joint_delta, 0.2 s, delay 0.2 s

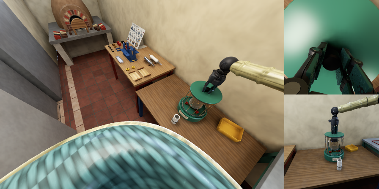R joints 100 24 70 88 -80 -75 52, 811 -17 1052, 0 0 -100, 15 -99 0, 29. Torso joints 783. Base. Camera 106 49 1623, 46 40 -79, 66 -75 0

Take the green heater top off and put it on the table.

R508501501502506496499491 B500500500
